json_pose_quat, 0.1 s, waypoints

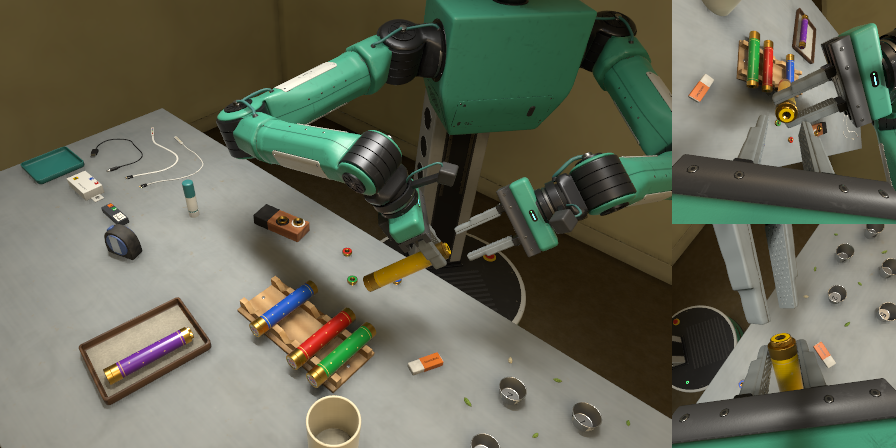R 596 -300 205, 11 56 -82, 98 -18 1, 29. L 605 -252 232, -15 -80 -58, -66 -35 66, 36. Camera 1181 -557 793, -75 11 -65, 14 99 1
{"right": {"position": [0.596, -0.300, 0.205], "rotation": [0.187, -0.731, -0.614, -0.231], "gripper": 0.029}, "left": {"position": [0.605, -0.252, 0.232], "rotation": [0.449, 0.815, -0.351, 0.102], "gripper": 0.036}}

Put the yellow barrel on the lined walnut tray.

{"right": {"position": [0.594, -0.314, 0.204], "rotation": [0.187, -0.731, -0.614, -0.230], "gripper": 0.000}, "left": {"position": [0.607, -0.238, 0.242], "rotation": [0.448, 0.815, -0.352, 0.103], "gripper": 0.076}}
